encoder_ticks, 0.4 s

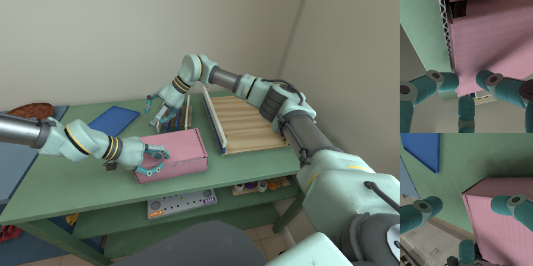R joints 82 33 -74 73 -94 79 -21, 633 -90 150, 14 66 -74, -80 -37 -48, 57, tips 0 -36 147, 32 18 147, -32 19 147. L joints 117 14 -140 109 17 7 3, 472 -66 103, 7 -69 -72, 96 24 -13, 22, tips 0 20 147, 14 -9 145, -18 -10 147. Torso joints 402. Base. Head -25 43. Camera 103 -35 543, 67 -31 -68, -42 -91 0
2979,2426,1207,2879,979,2942,1804,57,0,-36,147,32,18,147,-32,19,147,3377,2203,459,3287,2239,2123,2081,22,0,20,147,14,-9,145,-18,-10,147,402,0,0,2048,1769,2533

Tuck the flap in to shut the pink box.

3014,2599,1179,3079,919,2976,1935,44,0,-29,145,23,14,144,-24,14,144,3364,2177,438,3262,2242,2146,2090,25,0,20,147,19,-10,148,-18,-10,147,402,0,0,2048,1769,2533
